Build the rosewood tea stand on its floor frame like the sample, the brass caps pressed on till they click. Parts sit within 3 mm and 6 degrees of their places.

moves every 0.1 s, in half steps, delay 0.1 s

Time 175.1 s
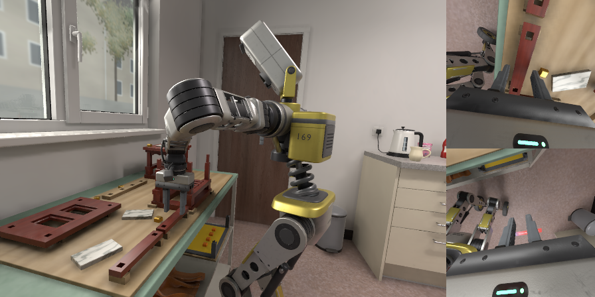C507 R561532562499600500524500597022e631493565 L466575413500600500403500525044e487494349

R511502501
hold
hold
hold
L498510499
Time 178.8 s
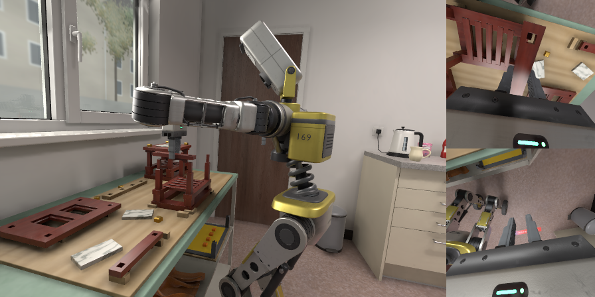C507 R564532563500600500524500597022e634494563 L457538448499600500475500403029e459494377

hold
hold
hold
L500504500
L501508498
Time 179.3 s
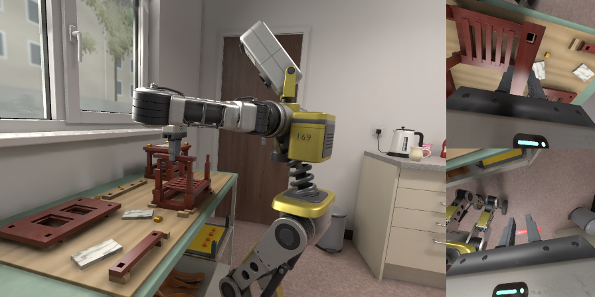C507 R564532563500600500524501597022e634494563 L457539448499600500475500403029e459494377

L501512498
L500514500
L500522500
L500530500
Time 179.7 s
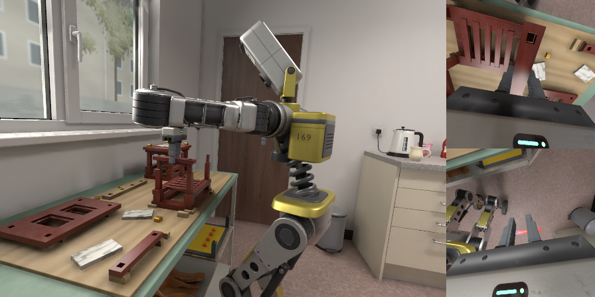C507 R564532563500600500524501597022e634494563 L457542448499600500475500403029e459495377

L500536500
L500536500
L500526500
L500514500
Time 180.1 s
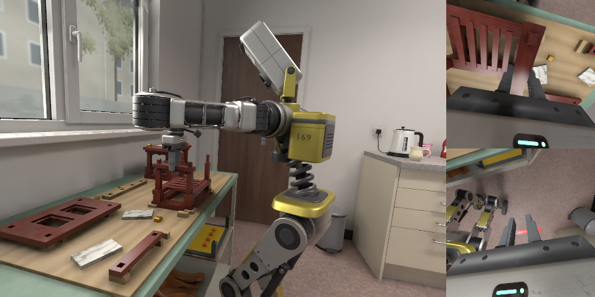C507 R564532563500600500524501597022e634494563 L457549448499600500475500403029e459497376

L500506500
hold
hold
L500502500500500500515
hold
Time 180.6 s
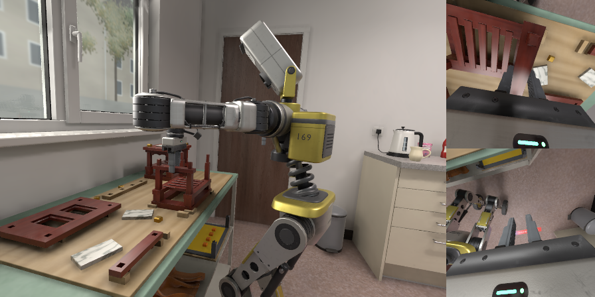C507 R564532563499600500524501597022e634494563 L457550448499600500475500403029e459497376

hold
hold
L501492498
L499478497
L500464488497506501500
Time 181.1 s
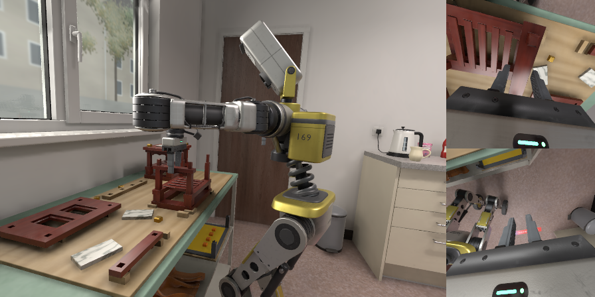C507 R564532563500600500524501597022e634494563 L457550448500600500475500403044e459497376

L499456472495518502500
L499462444493532501500
R500500500 L498476417490546501500
L498494396487560499500
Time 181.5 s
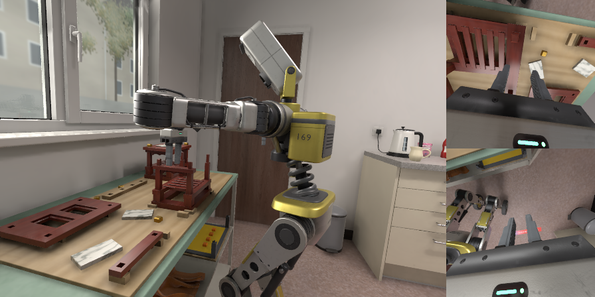C507 R564532563500600500524501597022e634494563 L457542442498600497463497407044e462495372

L496510383483568497500
L497524377482570495500
L497532377481570494500e589504431
L498538380482568492500e590504440
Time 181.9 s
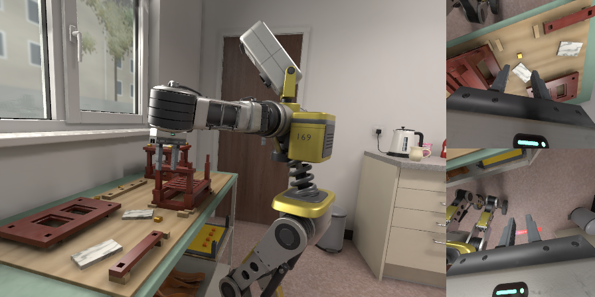C507 R564532563500600500524501597022e634494563 L456543418496599488425489435044e477495355

L496544383480568491500e589500451
L497552386481566489500
L498558389482562488500
L497562398484556489500
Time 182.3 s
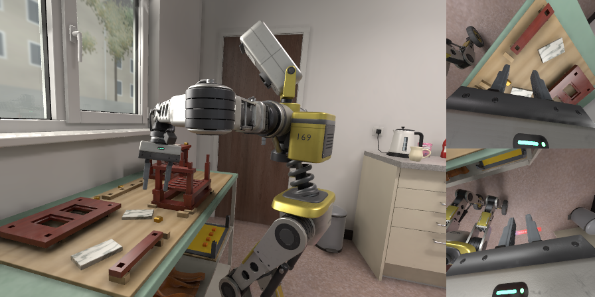C507 R564532563499600500524501597022e634494563 L455553393494597476403489479044e497495345

L499562412485550489500
L499560433487540490500e524490495
L497556452490528492500
L499548469494518494500
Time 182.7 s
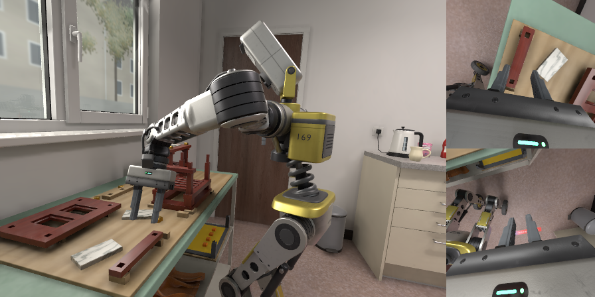C507 R564532563500600500524501597022e634494563 L455566374492595469401497516044e507491342

L500536484
L500522496
L500510500
L500502500500502500500
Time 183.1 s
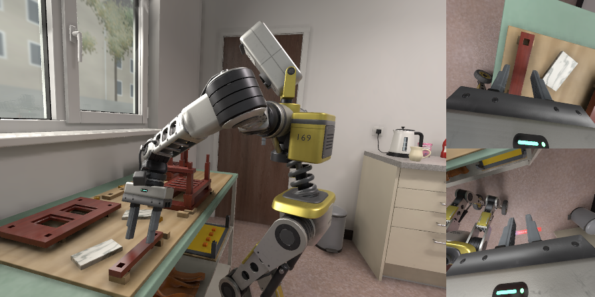C507 R564532563500600500524500597022e634494563 L454574369491594467403500524044e505491342

hold
L500498500500500500500
L499506502
L500516500
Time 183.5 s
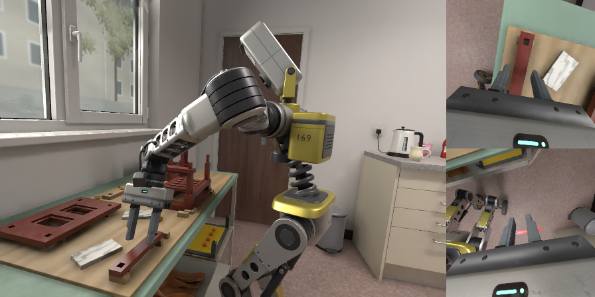C507 R564532563500600500524501597022e634494563 L454574369491594467403500525044e505490342

L500526500
L500532500
L500530500
L500522500
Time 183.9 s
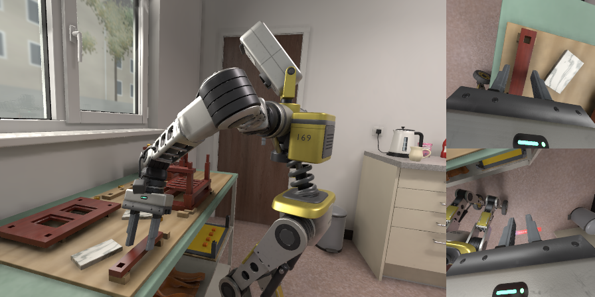C507 R564532563500600500524501597022e634494563 L454579369491594467403500525044e502491343

L500512500
hold
hold
hold
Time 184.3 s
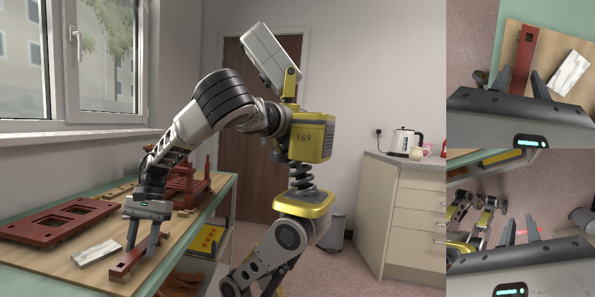C507 R564532563500600500524501597022e634494563 L454582369491594467403500525044e500491343

L500500500500500500460
L500500500500500500460
L500500500500500500468
hold
L502492501
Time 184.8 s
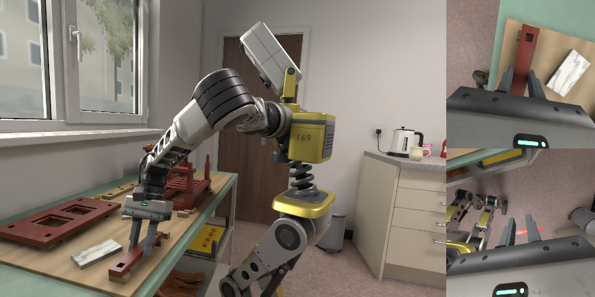C507 R564532563500600500524501597022e634494563 L454582369491594467403500525029e500491343

L501478503e517504494
L498456508500502500500
L496436520501508498500
L494422540502514497500
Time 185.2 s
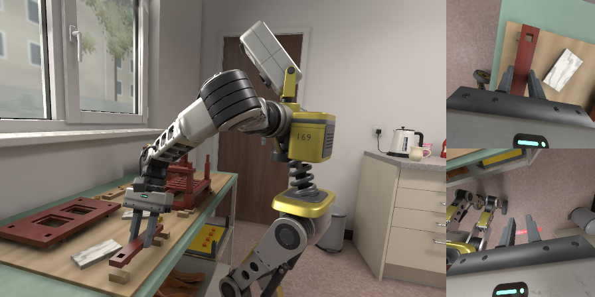C507 R564532563500600500524501597022e634494563 L454576370491594467403500526029e503492343

L492412564504522497500
L490412584505528496500e470512509
L489416597505532496500e447520516
L492424605505536496500e432518524
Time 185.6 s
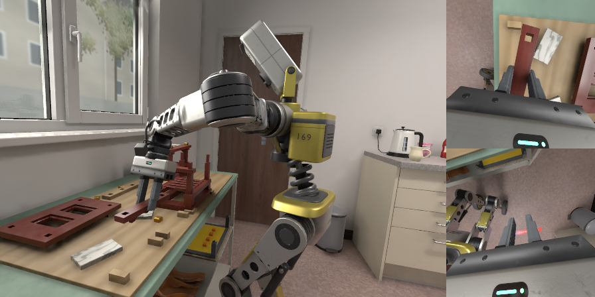C507 R564532563500600500524500597022e634494563 L452557385488595472409501542029e502492343

L493432611505538496500
L496438614505538496500
L498442618505540498500
L502446620505542498500
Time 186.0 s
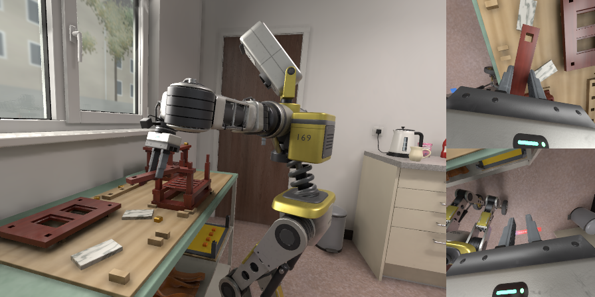C507 R564532563500600500524500597022e634494563 L452541412483596480427501569029e480495354

L505450622504542497500
L507456623503542499500e411494594
L511460623503542502500e420486607
L515462625503544502500e431480611
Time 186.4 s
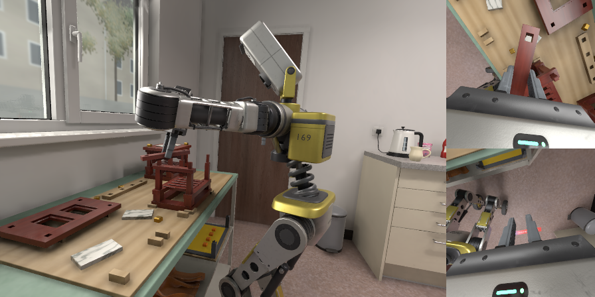C507 R563532563500600500524500597022e634494563 L453532435479597487449500586029e464495369

L518466627503546502500e447462612
L523472627503546504500e462444609
L526478626502544505500e474442612
L530486627501544507500e483456617
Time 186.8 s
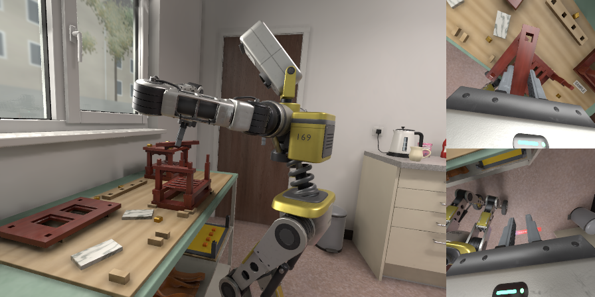C507 R564532563500600500524500597022e634494563 L458526462474596496480499598029e452487393

L533496626501546507500e492472617
L536510621501544507500
L534526611501540507500
L529540587501532507500
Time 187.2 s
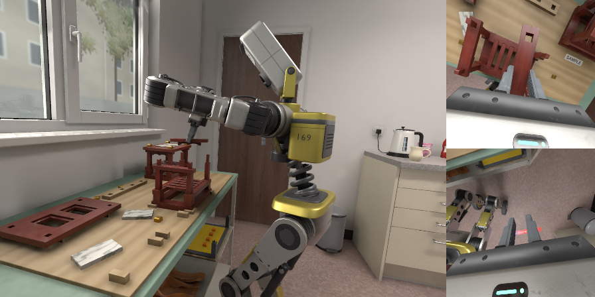C507 R564532563500600500524500597022e634494563 L465526488469595504512499599029e451480418

L520552559500522504500
L511554534501512503500
L505542516
L503526504
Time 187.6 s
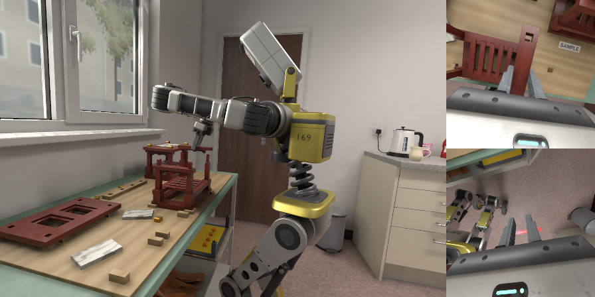C507 R564532563500600500524500597022e634494563 L469536499467594508526500597029e452484432

hold
hold
L498500499
hold
L500500500
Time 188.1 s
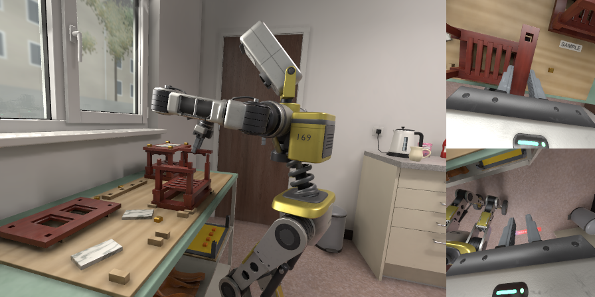C507 R564532563500600500524501597022e634494563 L469538499467594509525500597029e452486432

hold
L499504502
L499510502
L499514502
L500514500
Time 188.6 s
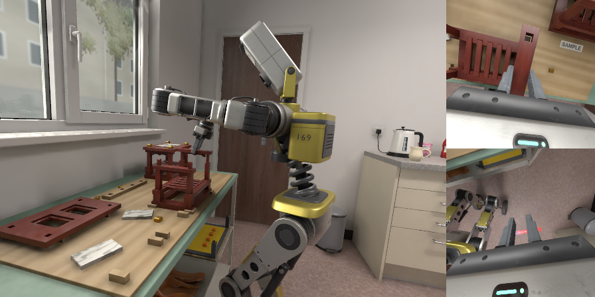C507 R564532563500600500524501597022e634494563 L469540499467594509525500597029e452487432

L500522500
L501530498
L500536500
L500534500
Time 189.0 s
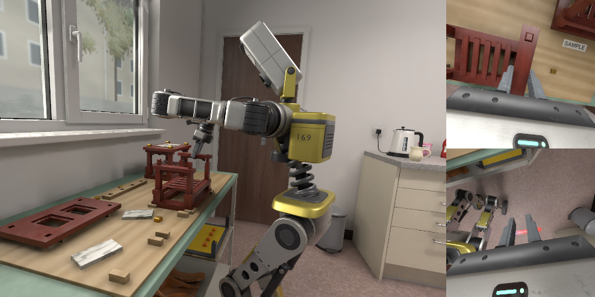C507 R564532563500600500524501597022e634494563 L469545499467594509526500597029e451489432

L500526500
L500514500
L500506500e500496500
L500504500
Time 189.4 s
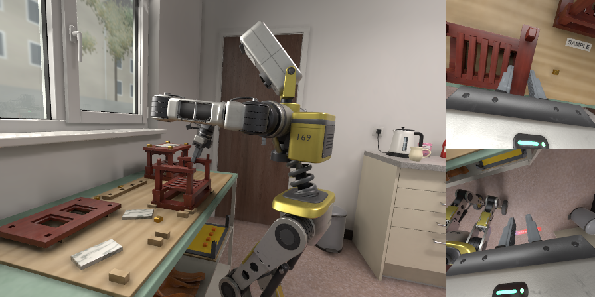C507 R564532563500600500524500597022e634494563 L469549499467594509525500597029e451492432

hold
hold
L500504500498500499527
hold
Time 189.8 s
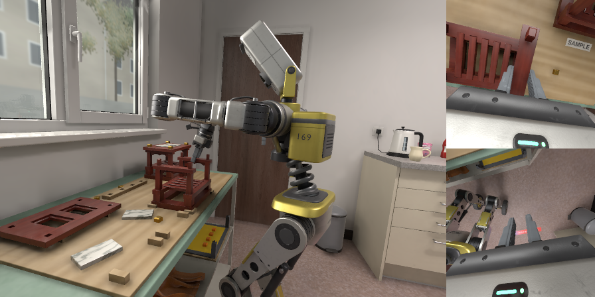C507 R564532563500600500524501597022e634494563 L469549499467594509525500597030e451491433

hold
hold
L500496500
L500484500
L497466498502500501500
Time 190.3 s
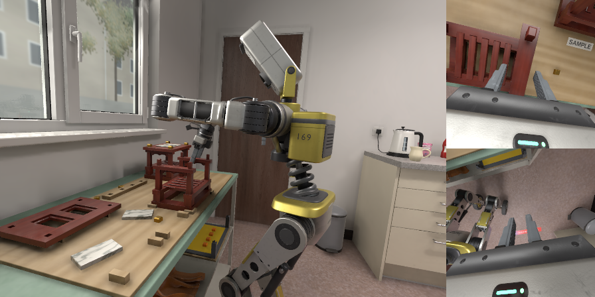C507 R564532563500600500524501597022e634494563 L469550499467594508525500597056e451491433

L484448491501500503500
L468440480501500503500
L441448462501500503500
L417464444501500503500
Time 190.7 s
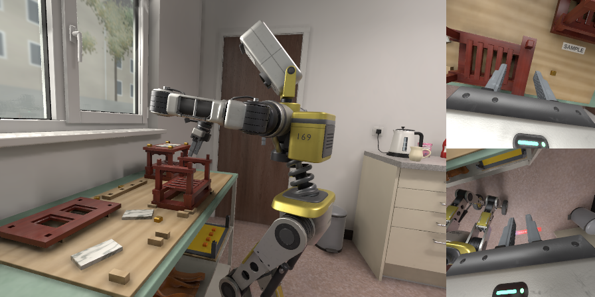C507 R564532563499600500524501597022e634494563 L465538497466593509526500597056e450486425

L401482431500500504500
L398498425502500505500
L400512421502500505500e509512397
L403520419500500504500e515514408
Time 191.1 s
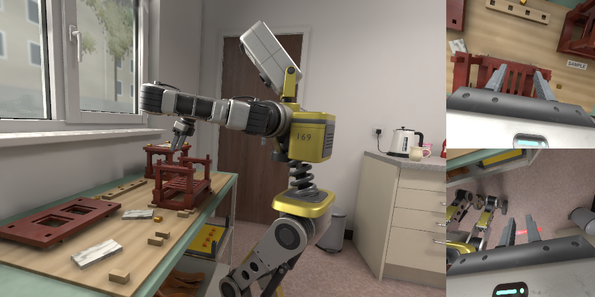C507 R564532563499600500524501597022e634494563 L446535484463592510526500597056e450487409

L406526418502498505500e520518410
L407532416502498505500
L411536414502500505500
L414538411499500506500
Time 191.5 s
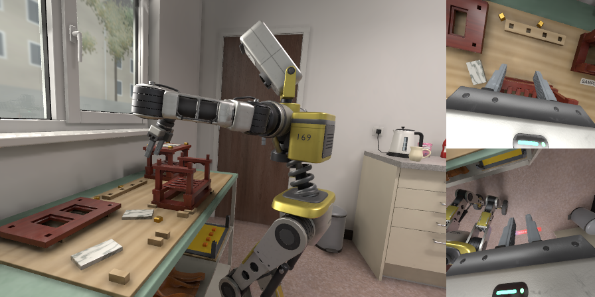C507 R564532563499600500524501597022e634494563 L426541467460591511525500597056e453491389

L420540410499500506500
L423542409502500505500
L426544406502500505500
L429548406502500505500
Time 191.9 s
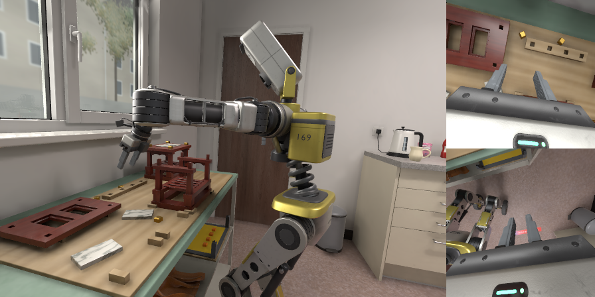C507 R564532563499600500524501597022e634494563 L408549448457590511525500597056e460495375

L432550405
L434552404502498505500
L441554408
L447554413500500504500
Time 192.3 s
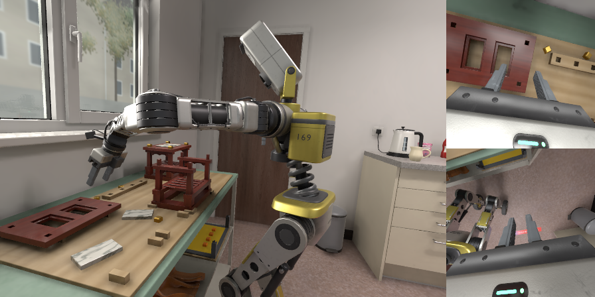C507 R564532563499600500524501597022e634494563 L393560427454588512525500597056e465498368

L458548428500500504500
L468542443
L481534464501500503500
L490526481
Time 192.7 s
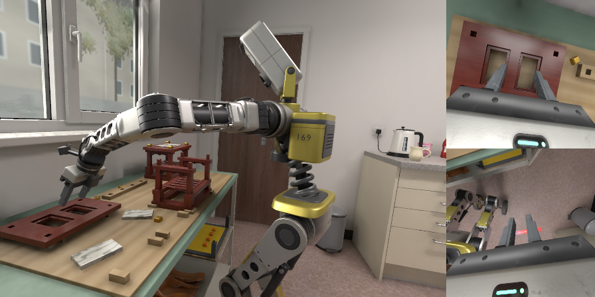C507 R564532563499600500524501597022e634494563 L383570412452587512525501597056e466500367

L495514493
hold
hold
hold
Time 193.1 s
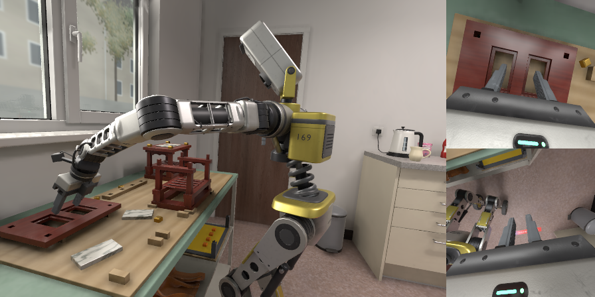C507 R564532563500600500524501597022e634494563 L382574409451586512525501597056e466500367

L502510501
L503524499501500498500e492498507
L501536498
L499536502
L502532501
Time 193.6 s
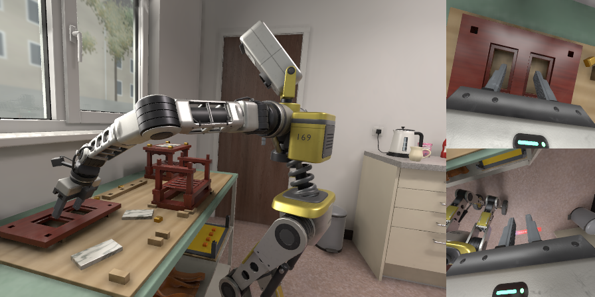C507 R564532563500600500524500597022e634494563 L382578409452587512525500597056e465500369

L500518500
L500508500
hold
hold
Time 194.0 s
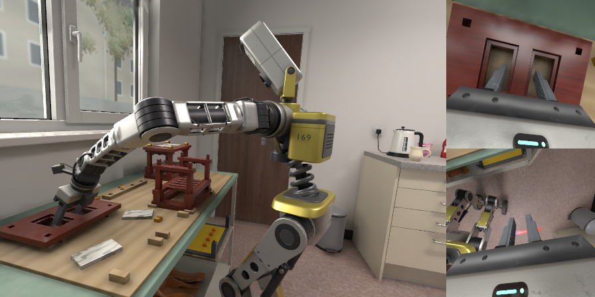C507 R564532563500600500524501597022e634494563 L382583409452587512525500597056e463502370

L500500500500500500460
L500500500500500500460
L500500500500500500460
hold
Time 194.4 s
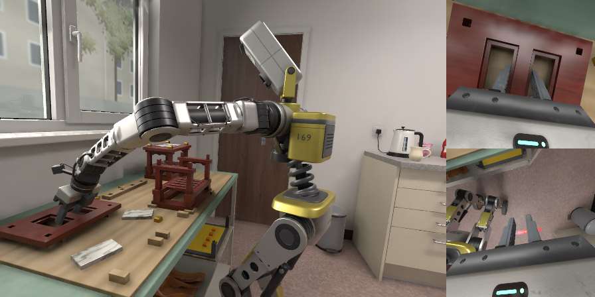C507 R564532563500600500524501597022e634494563 L382583409452587512525500597042e463502370

L500498500
L500484500
L502466501
L500434504
L505412512
L515392527
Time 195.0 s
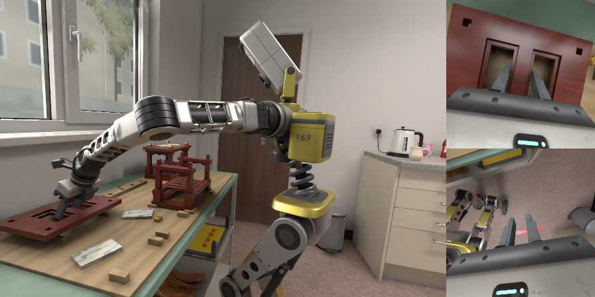C507 R563532563500600500524500597022e634494563 L382577409452587512525500597042e465500368

L528386545
L542392565
L553404578
L564418586
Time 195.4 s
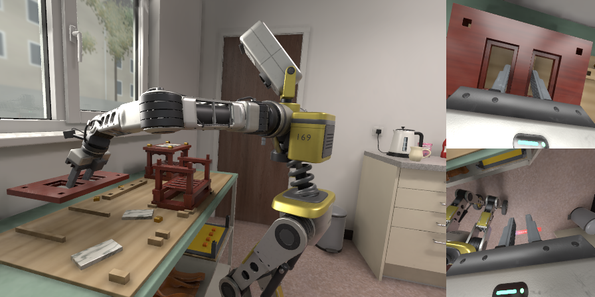C507 R564532563500600500524500597022e634494563 L388555418452587512525500597042e468497364

L574428589
L583438590
L588446588e481486526
L595454585e478480531
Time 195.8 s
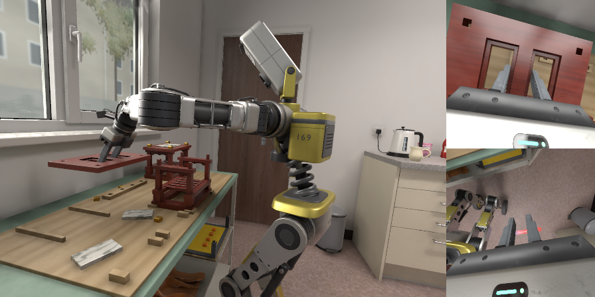C507 R563532563500600500524500597022e634494563 L403540435452587512524500597042e466495367

L599462581
L605468579
L609474579
L612482574
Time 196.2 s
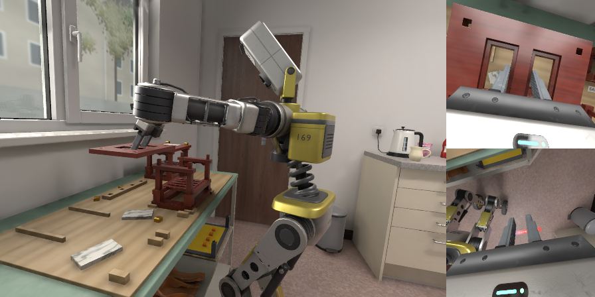C507 R564532563500600500524500597022e634494563 L424532452452587512524500597042e460492374

L614490570
L613498565
L608508558e472478596
L591522546e479484587
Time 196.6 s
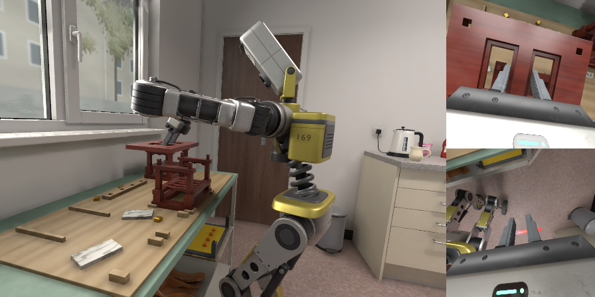C507 R564532563500600500524500597022e634494563 L447529466451587512524500597042e453488391

L568530533
L539532520
L518528508
L506516501
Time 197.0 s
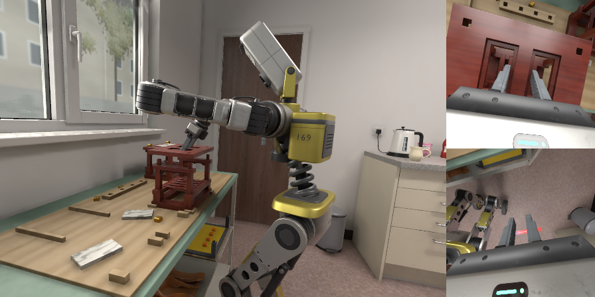C507 R564532563500600500524501597022e634494563 L462535474452587512525500597042e450487406

hold
hold
L502502501
L502508501
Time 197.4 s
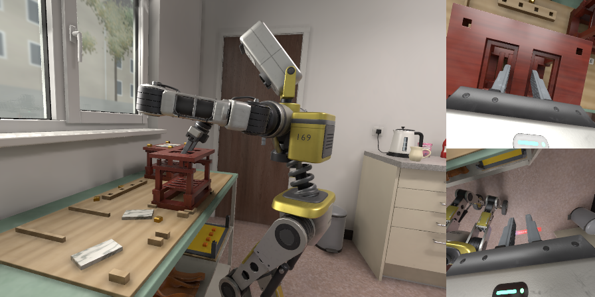C507 R564532563500600500524501597022e634494563 L463538474452587512525500597042e450488407

L502510501
L502510501
L502514501
L503518499
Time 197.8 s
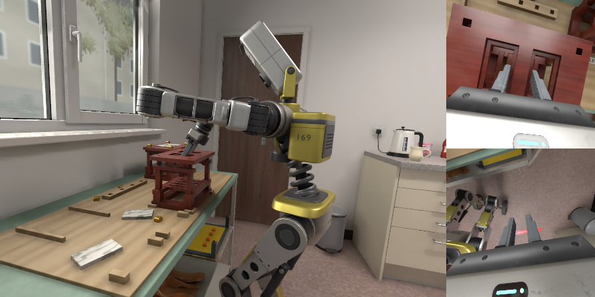C507 R564532563500600500524500597022e634494563 L463540474452587512525500597042e450489407

L503520499
L500518500
L500512500
L500506500
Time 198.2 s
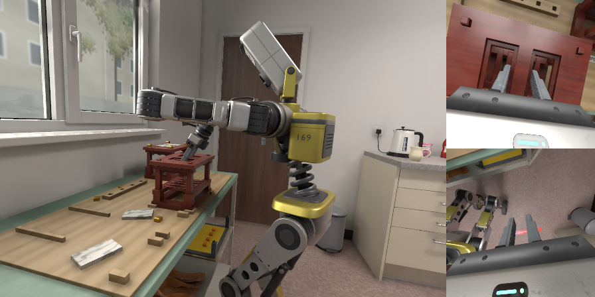C507 R564532563500600500524501597022e634494563 L463545474452587512525500597042e449492407

hold
hold
L500502500500500500528
hold
hold
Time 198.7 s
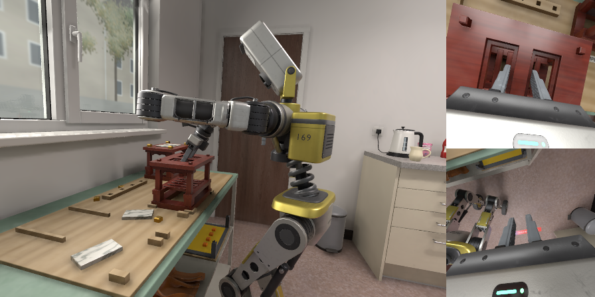C507 R564532563500600500524500597022e634494563 L463545474452587512525500597044e449492407

hold
L500492500
L500476500
L492456489500496496500
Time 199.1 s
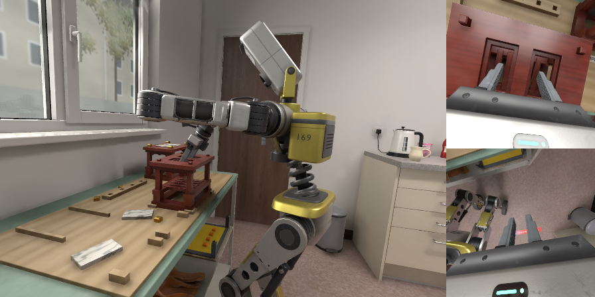C507 R564532563500600500524501597022e634494563 L463545474452587512525500597070e449492407

L482442471500492491500
L466442447503486483500
L448454421504480472500
L435472402504474468500
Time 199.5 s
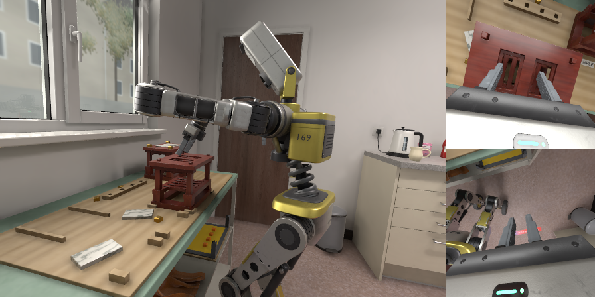C507 R564532563500600500524501597022e634494563 L459534468457590510519498598070e451488397

L430494395503470465500
L431514393501468466500
L433530394498470467500
L437546403496472470500
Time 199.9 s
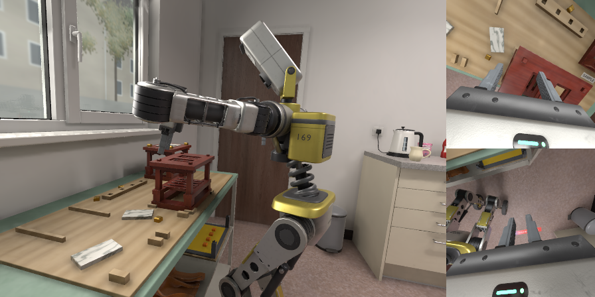C507 R564532563499600500524501597022e634494563 L444532447479598506497493600070e461492373

L445562414494474474500
L459578438495482481500
L477590467497490489500
L492602486
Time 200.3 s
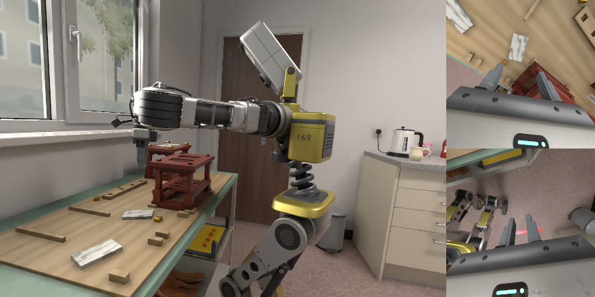C507 R564532563499600500524501597022e634494563 L433545429498600501479499598070e467496365

L497612496
L500610500
L502594501e486508513
L502570501e489504512
